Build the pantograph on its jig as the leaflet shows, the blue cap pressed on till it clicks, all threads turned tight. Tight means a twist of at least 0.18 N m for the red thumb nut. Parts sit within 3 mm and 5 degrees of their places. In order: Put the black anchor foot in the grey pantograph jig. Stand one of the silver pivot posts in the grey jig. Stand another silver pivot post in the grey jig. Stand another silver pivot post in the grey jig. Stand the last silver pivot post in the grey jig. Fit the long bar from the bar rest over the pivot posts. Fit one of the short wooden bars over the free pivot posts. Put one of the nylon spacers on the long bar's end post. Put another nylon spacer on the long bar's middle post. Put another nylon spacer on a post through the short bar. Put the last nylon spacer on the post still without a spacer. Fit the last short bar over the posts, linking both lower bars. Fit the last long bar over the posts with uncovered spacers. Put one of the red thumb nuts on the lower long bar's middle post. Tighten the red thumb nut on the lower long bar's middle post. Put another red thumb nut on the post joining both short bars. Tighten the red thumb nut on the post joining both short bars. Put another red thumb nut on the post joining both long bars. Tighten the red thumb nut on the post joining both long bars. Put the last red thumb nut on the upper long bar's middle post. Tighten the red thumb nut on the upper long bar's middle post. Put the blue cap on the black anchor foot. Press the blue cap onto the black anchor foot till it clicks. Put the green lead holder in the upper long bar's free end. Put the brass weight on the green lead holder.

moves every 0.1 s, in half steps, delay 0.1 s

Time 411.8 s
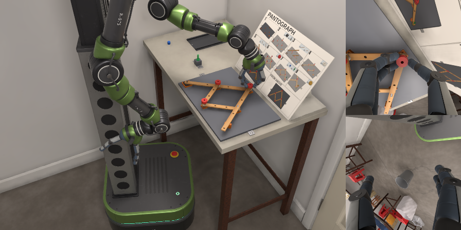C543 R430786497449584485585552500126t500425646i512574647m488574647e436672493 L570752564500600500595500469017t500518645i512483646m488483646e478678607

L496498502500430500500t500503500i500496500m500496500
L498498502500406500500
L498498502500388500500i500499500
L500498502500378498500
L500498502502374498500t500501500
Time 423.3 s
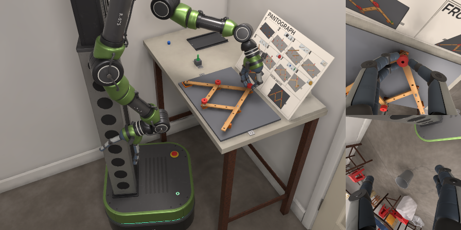C543 R430786497449585485585552500126t500425646i512574647m488574647e436672493 L570752564499600501555501416016t500518645i512484646m488485646e480678608

L498500500498632500500
L498500500498632500500t500491497
L498500500498632500500
L496498500498632500500
L496498500500632500500
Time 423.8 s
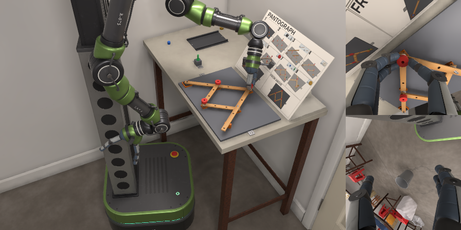C543 R430786497449584485585552500126t500425646i512574647m488574647e436672493 L569752564501600500449500414015t500518645i512484646m488485646e499671604

L496500502500632500500
L496500502500630502500
L496498502500630502500
L496498502502630502500
L496498502502632500500
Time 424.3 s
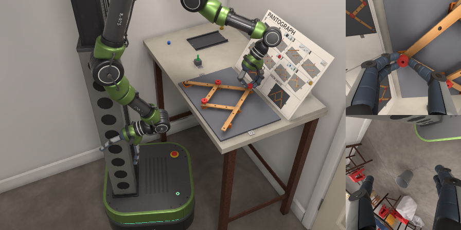C543 R430786497449584485585552500126t500425646i512574647m488574647e436672493 L569752564500600499400500497016t500518645i512484646m488485646e513663595

L498498502502632500500
L498498502500632500500
L498500502500632500500
L498500504500632500500
L500500504502632498500
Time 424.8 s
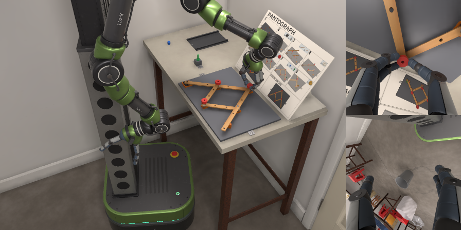C543 R430786497449584485585552500126t500425646i512574647m488574647e435672493 L569752565500600499437501578016t500518645i512484646m488485646e511662589

L500500502502632498500
L500498502500632498500
L500498502500632498500
L500498502500632498500
L500498500500632496500
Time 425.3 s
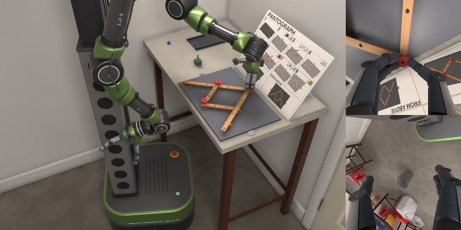C543 R430786497449584485585552500126t500425646i512574647m488574647e436672493 L570752565498600500542501591016t500518645i512484646m488485646e494672594

L500500500498632496500
L500498500498632496500
L500498500498632498500
L500498500498626496500
L500498498496618496500
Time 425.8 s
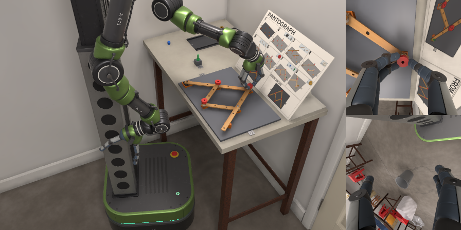C543 R430786497449584485585552500126t500425646i512574647m488574647e436672493 L570752565498600501599502513015t500518645i512485646m488486646e481677604

L500498498496600496500
L500498500496562496500
L500498500
L500498500498508498500
hold
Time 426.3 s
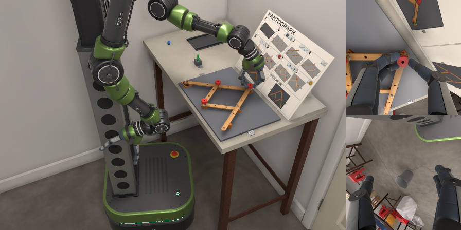C543 R430786497449584485585552500126t500425646i512574647m488574647e436672493 L570752564500600500595500468015t500518645i512485646m488486646e478678607

hold
hold
Lt500494498i500505498m500505498
L500498500498496500500t500499500i500501500m500501500
L500498500500482500500t500501500i500499500m500499500
L502498500500464500500t500502500i500498500m500498500
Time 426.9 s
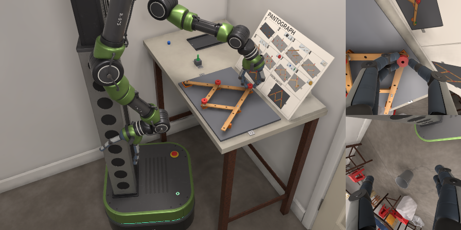C543 R430786497449584485585552500126t500425646i512574647m488574647e436672493 L570752564500600500596500471017t500519645i512483647m488485646e478678607

L500498500500434500500t500503500i500497500m500497500
L500498502500410500500t500504500i500496500m500496500
L498498502500390500500
L500498502500378498500t500502500i500497500m500496500
L500498502502372498500i500497500
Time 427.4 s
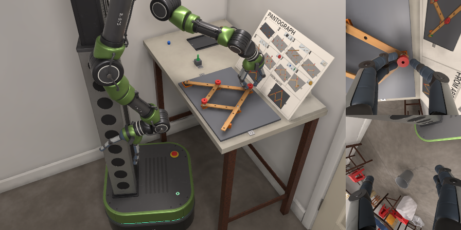C543 R430786497449584485585552500126t500425646i512574647m488574647e436672493 L570752565499600499596501529026t500523645i512480647m488480646e481677604

L500498502502370500500i500498500m500497500
L498498502500370500500
L498498502500372500500t500501500
L496500502500372500500
L496498500500372502500
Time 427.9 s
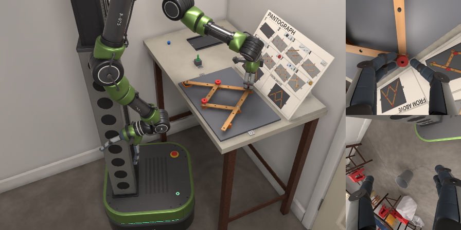C543 R430786497449584485585552500126t500425646i512574647m488574647e436672493 L570752565501600499518501598029t500524645i512477647m488477646e497670593

L496498500500370502500
L498498500500370502500
L498498502500370502500
L498498502500372502500
L496498502500372502500
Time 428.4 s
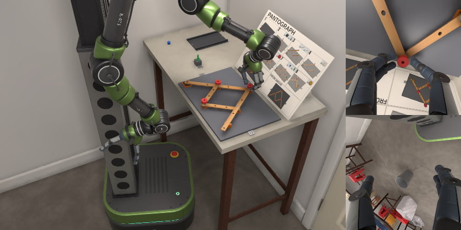C543 R430786497449584485585552500126t500425646i512574647m488574647e436672493 L569752564501600500434501575030t500524645i512477647m488477646e509663589

L496498500500372502500
L496498500500370502500
L498498500498370500500
L498498500498370500500
L498498500498372500500
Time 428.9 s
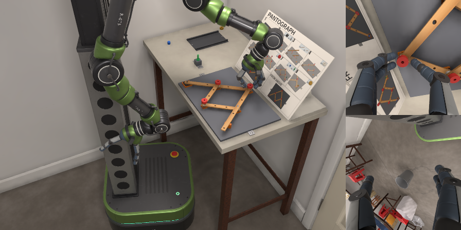C543 R430786497449584485585552500126t500425646i512574647m488574647e436672493 L569752564500600500401500485030t500524645i512477647m488477646e513662594

L498498500498372500500
L498498500500370500500t500499500i500502500m500501500
L498498500500370500500t500496500i500505500m500505500
L498498500498372500500
L498498500498404500500t500496500i500505500
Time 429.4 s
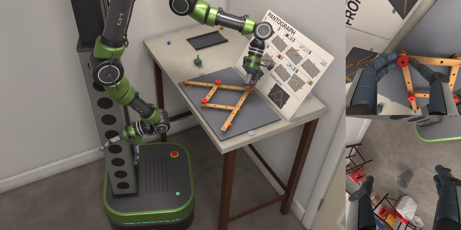C543 R430786497449584485585552500126t500425646i512574647m488574647e436672493 L570752564500600501469501405024t500522645i512481647m488480646e496673605

L498498500498446500500t500496500i500505500m500505500
L498502500t500496500i500501500m500505500
L498504500t500496500
L498504500500526498500t500494498i500506498m500505498
L496504500500564498500t500485493i500515494m500512495
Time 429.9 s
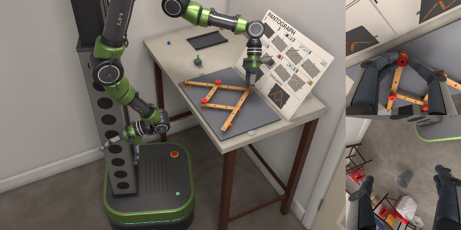C543 R430786497449584485585552500126t500425646i512574647m488574647e436672493 L570752564500600500489500401018t500518645i512482647m488483647e492674606

L496504502500594500500t500476487i500522490m500520491
L498502502500606500500t500476487i500522490
L498500502500608500500t500477489m500519492
L498500502500610500500
L498500502500610502500
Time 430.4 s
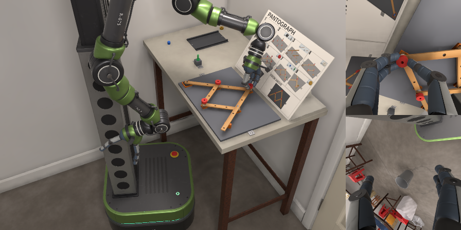C543 R430786497449584485585552500126t500425646i512574647m488574647e436672493 L569753564501600500423501437013t500516644i512485646m488485646e505668601

L498500502500610502500t500478489i500521492m500519492
L498498502500598502500
L498498502502584500500
L498500502502572500500
L498500502502568500500
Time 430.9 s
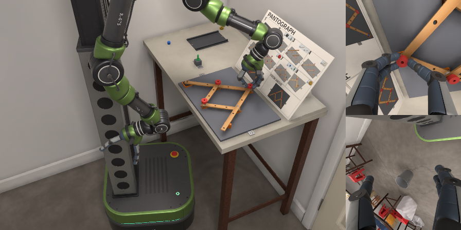C543 R430786497449584485585552500126t500425646i512574647m488574647e436672493 L569753564500600500400500504013t500516644i512485646m488485646e513662594

L498500502500566500500
L498500502500566500500
L498500502500550500500
L498498502502528500500
hold
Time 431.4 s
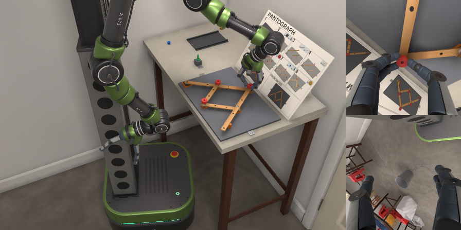C543 R430786497449584485585552500126t500425646i512574647m488574647e436672493 L569753565500600499410501543013t500516644i512485646m488485646e514661591

hold
hold
L500500502500514500500
L500500502500530500500
L500500502500540500500
L498500502500540500500
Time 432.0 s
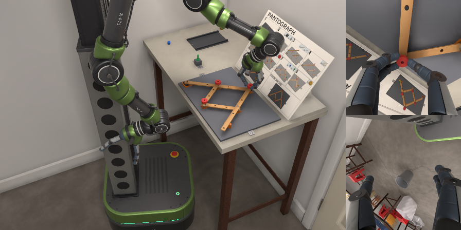C543 R430786497449584485585552500126t500425646i512574647m488574647e436672493 L569753565500600500416500554013t500516644i512485646m488485646e513661590

L498500502500528500500
hold
hold
hold
L500500502500530500500
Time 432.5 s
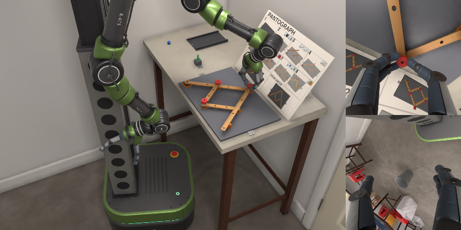C543 R430786497449584485585552500126t500425646i512574647m488574647e436672493 L569753565500600500425501567013t500516644i512485646m488485646e512661589

L500500502500560500500
L500498502500582500500
L500498502502586500500
L500500502502580500500
L500500500502574500500
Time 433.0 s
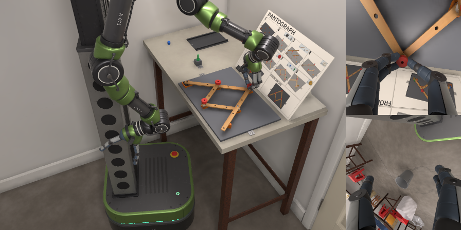C543 R430786497449584485585552500126t500425646i512574647m488574647e436672493 L569753565500600499465501594013t500516644i512485646m488485646e506665589

L500500502500568500500
L500500502500566500500
L500500500500566498500
L500500500502562498500t500478490i500522490
L498498502502544498500
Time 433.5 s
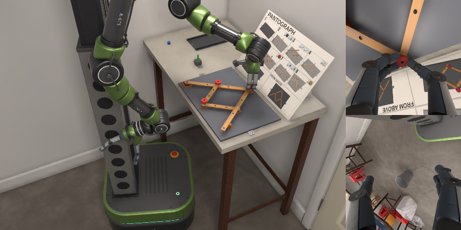C543 R430786497449584485585552500126t500425646i512574647m488574647e436672493 L570753565500600500517501599013t500516644i512485646m488486645e497670592

hold
hold
hold
hold
hold
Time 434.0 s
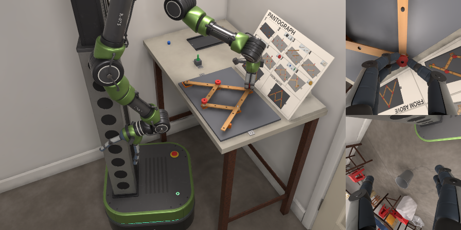C543 R430786497449584485585552500126t500425646i512574647m488574647e436672493 L570753565500600500530500595013t500516644i512485646m488486645e495671593

L498500502500522500500
L498500500500544500500
L500500500500562500500
L500500500500566500500
L500500502500566500500
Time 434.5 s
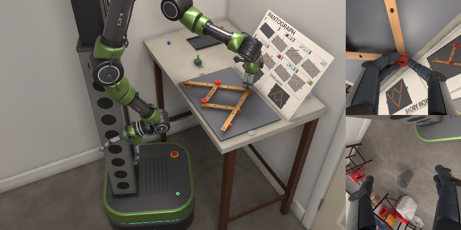C543 R430786497449584485585552500126t500425646i512574647m488574647e436672493 L570753565500600500554500584013t500516644i512485646m488487645e492673595

L498498502500566498500
L498500502500566498500
L498500502500564498500
L498498502500544500500
hold
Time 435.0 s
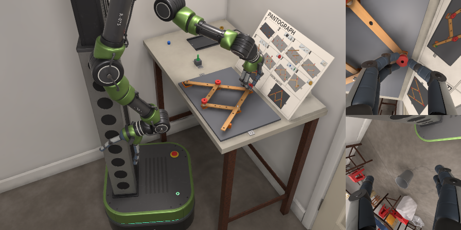C543 R430786497449584485585552500126t500425646i512574647m488574647e436672493 L570753564500600500587500549013t500516644i512484646m488487645e485676600

hold
hold
hold
L498500502498520500500
L498500502498538500500
